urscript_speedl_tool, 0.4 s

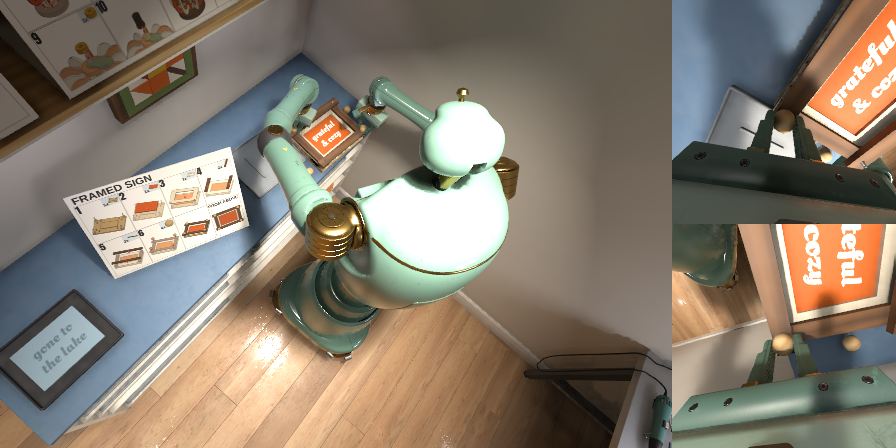R 399 1151 872, 1 100 0, -74 1 67, 26. L 135 1152 822, 0 100 0, 92 0 -39, 26. Base. Camera 1986, 23 90 37, 97 -24 0

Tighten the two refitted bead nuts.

speedl(in_tool([-0.001, -0.001, 0.000, 0.01, 0.01, 2.08]), a=5) # right
rq_move(255) # right
speedl(in_tool([0.001, -0.001, 0.000, 0.01, -0.01, 2.06]), a=5) # left
rq_move(252) # left
set_base([0.000, 0.000, 0.000])
